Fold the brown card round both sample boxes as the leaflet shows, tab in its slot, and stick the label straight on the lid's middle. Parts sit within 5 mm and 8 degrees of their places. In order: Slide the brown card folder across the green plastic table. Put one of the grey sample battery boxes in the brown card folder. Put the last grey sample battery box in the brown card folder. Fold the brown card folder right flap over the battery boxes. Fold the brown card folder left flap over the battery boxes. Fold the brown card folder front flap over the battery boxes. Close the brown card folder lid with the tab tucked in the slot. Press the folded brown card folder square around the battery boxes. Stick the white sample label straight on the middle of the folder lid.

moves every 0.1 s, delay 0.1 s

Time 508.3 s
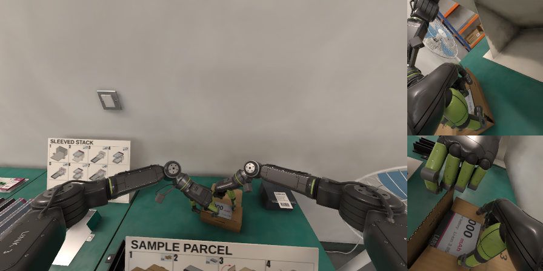C531 R517644343491596474405499530064t518492623i516600625m506544575r490540566l478539560e592576297 L499634327526596487412529538029t516484607i516422608m506457574r490460566l479461560e409581302

hold
hold
hold
hold
hold
hold
hold
Ri499491501
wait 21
Lt500501500
hold
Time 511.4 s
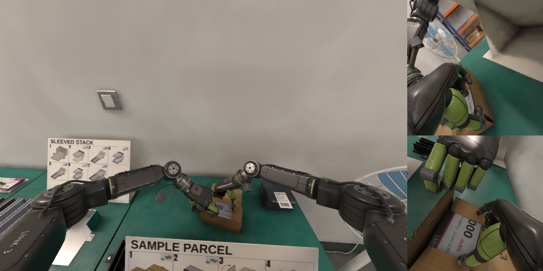C531 R517644343491596474405499530064t518492623i515600625m506544575r490540566l478539560e592576298 L499634327526596487412529538029t516484607i516422608m506457574r490460566l479461560e409581302

hold
hold
hold
Lt499499499
hold
hold
hold
Rt500501500
Ri499492502
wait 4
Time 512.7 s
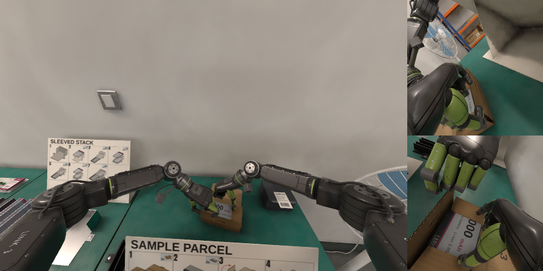C531 R517644343491596474405499530064t518493623i515600625m506544575r490540566l478539560e592576298 L499634327526596487412529538029t516484607i516422608m506457574r490460566l479461560e409581302

hold
Ri500491502
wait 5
Ri499492501
Lt498500500
hold
hold
Ri499491502
hold
L499500499t499503504i499496506
R503508496499500498500 L491499495500499505500t499510514i499487517
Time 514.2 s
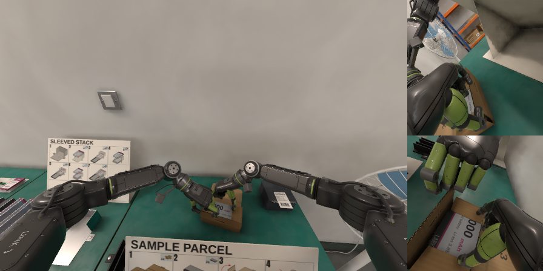C531 R517644343491596474405499530064t518493623i515600625m506544575r490540566l478539560e592576298 L499634327526596487412529538030t515484607i516422608m506457574r490460566l479461560e409581302

R503509496499501500500 L481499489501498510500t498520517i500474515
L475500485502496514500t498524510
L472501482502494517500t503516502
Ri499493501 L472501481502493518500t502508499e484472496
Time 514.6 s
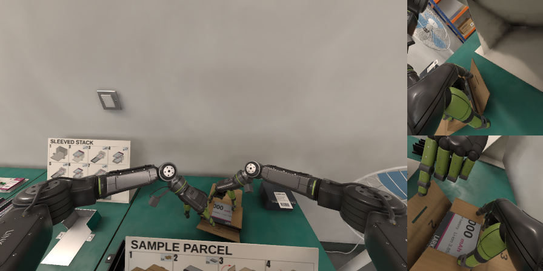C531 R517644343489596474405498531064t517492623i515598626m506544575r490540566l478539560e593576297 L492634323514598489408517535062t513504624i515396624m506457574r490460566l479461560e404576301

L474501481502494517500i500499500
L482506485501497511500
Ri499493501 L490513489
L495516494
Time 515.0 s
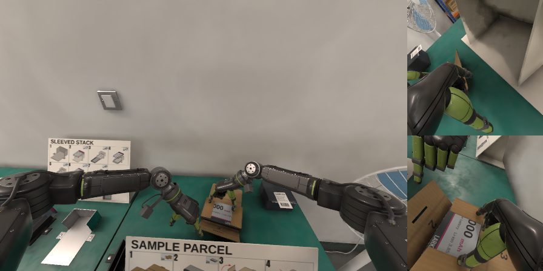C530 R517644343489596474405498531064t517492623i515599626m506544575r490540566l478539560e593577297 L480636316492599492404495528071t515512623i516395624m506457574r490460566l479461560e398567299

L495515499500500500500
L496509504
L498502508
L500493512501500500500
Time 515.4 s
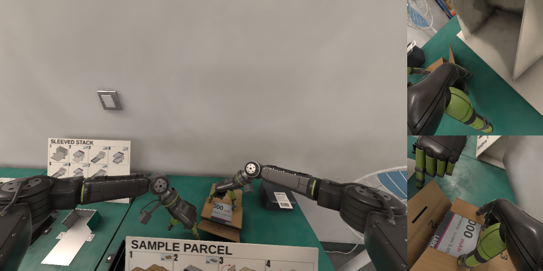C531 R517644343489596474405498531064t517492623i515599625m506544575r490540566l478539560e593577297 L478642316492599492404494528071t515512623i516396624m506457574r490460566l479461560e397570298

L502487516503500499500
L503484518506500499500
L504485518507500498500
L504489519509500495500e499495500
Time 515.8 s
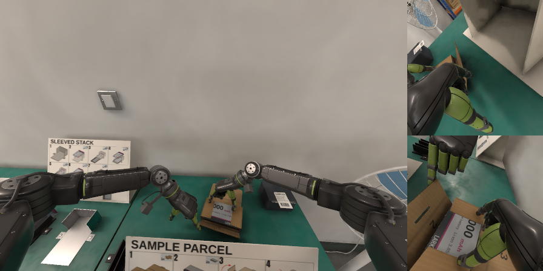C531 R517644343489596474405498531064t517492623i515599625m506544575r490540566l478539560e593577297 L479637323493600498404494527071t515512623i516396624m506457574r490460566l479461560e398568299

L504494520510500493500i499498499
L504499520510500490500
L505503519509500488500
L504505515506500491500
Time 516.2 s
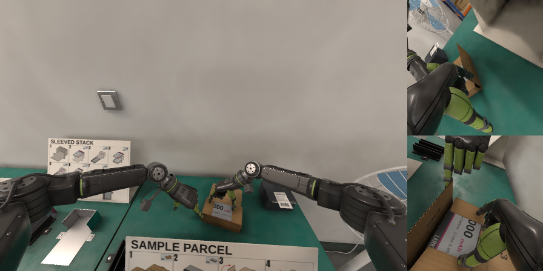C530 R517644343489596474405498531064t517492623i515599625m506544575r490540566l478539560e593577297 L481635332505599512404502527070t515512623i516396624m506457574r490460566l479461560e396569298

L502506511i499497499
L502507506
L501508502
L501509500
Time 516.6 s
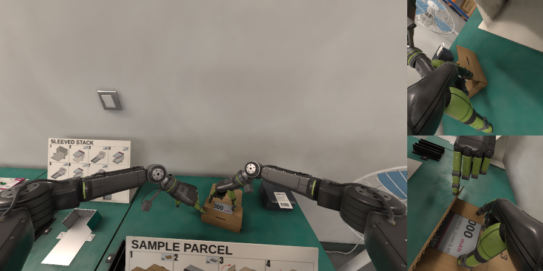C530 R517644343489596474405498531064t517492623i515599625m506544575r490540566l478539560e593577297 L482638336511598515404506528072t515512623i516393623m506457574r490460566l479461560e397573297

L501510500
L501510502
L502509503i497503501
L502509504i496504501
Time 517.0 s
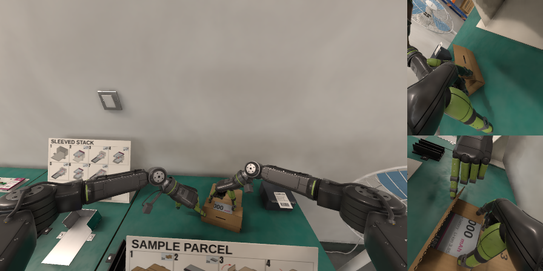C530 R517644343489596474405498531064t517492623i515599625m506544575r490540566l478539560e593577297 L482641337512598515404507528073t515512623i518390622m506457574r490460566l479461560e397575297

L501510504i495506502
Li495507502
Ri500493502 L501505504i494509503
Li494510503
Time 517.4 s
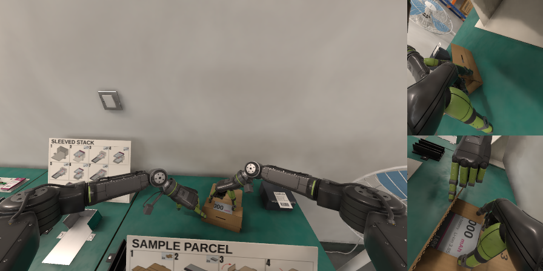C530 R517644343490596474405498531064t517492623i515599625m506544575r490540566l478539560e593577298 L483643337513598515405508530074t515512623i519389622m506457574r490460566l479461560e398577298

Li494510503
R503509497499500499500t502500500i501493501 Li493511503
Ri501494501 Li493512503
Ri501495501 Li492513504
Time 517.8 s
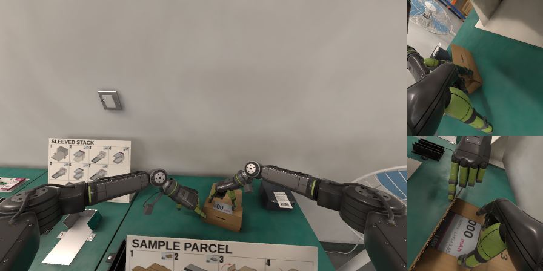C530 R517644344489596474405498531063t517492623i515598626m506544575r490540566l478539560e593577298 L483643337513598515405508530074t515512623i519390622m506457574r490460566l479461560e398578298

Li492514503
Li492514503
Li493510502
hold
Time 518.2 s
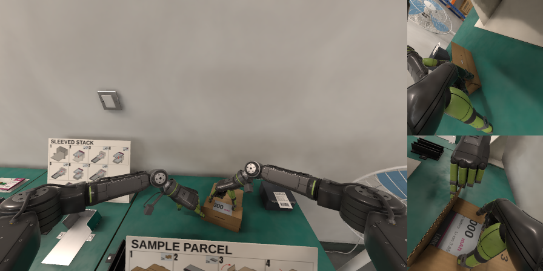C530 R517644344489596474405498532063t518493623i515599626m506544575r490540566l478539560e593577297 L483644337512598514405508530069t515512623i516399625m506457574r490460566l479461560e398578297

Li493505500
Ri502495501 Li494504500
Li494504500
Li494503500
Li494502499
Li494501499
Ri502495501 Li495501499
Li495500499
Ri502495501
Ri502494502 Li495499498
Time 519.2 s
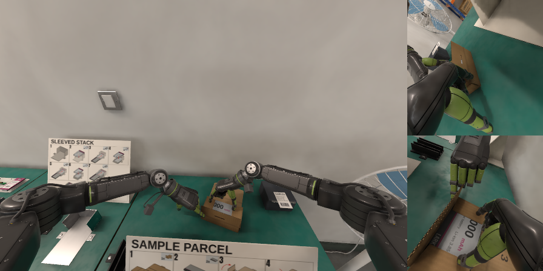C530 R517644344490596474405498532063t518493623i516598625m506544575r490540566l478539560e593577297 L483644337512598515405507530069t515512623i515398625m506457574r490460566l479461560e398577298

Li495498498
Li495497498
Ri501494501 Li495496497
Ri501495501 Li495495497
Ri500496501 Li495495497
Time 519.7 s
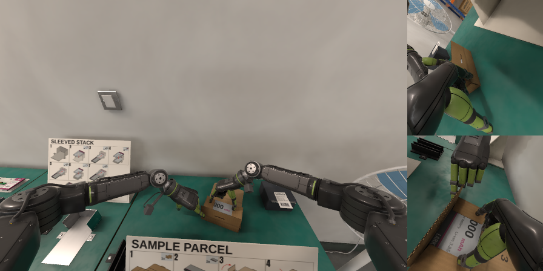C530 R517644344489596474405498532063t518492623i516597626m506544575r490540566l478539560e593577297 L483644337512598515405507529070t515512623i515397624m506457574r490460566l479461560e398577297

Li495494497
Ri500497500 Li495494496
Ri500498500 Li495494496
Li495494496
Ri500498500
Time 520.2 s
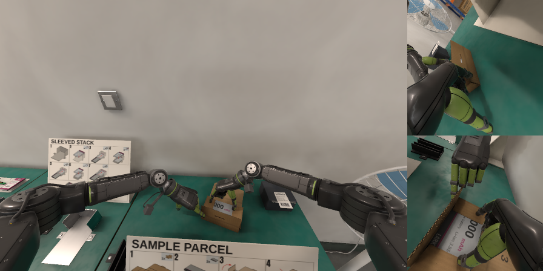C530 R517644344489596474405498532063t517492623i516597626m506544575r490540566l478539560e593577297 L482644337512598515405507529071t515512623i515395624m506457574r490460566l479461560e399577297

hold
Li496493496
hold
Ri501497501 Li496492496
Ri501496501
Li495493496
Li495494496
Ri500495501
hold
Ri500494501 Li495494496
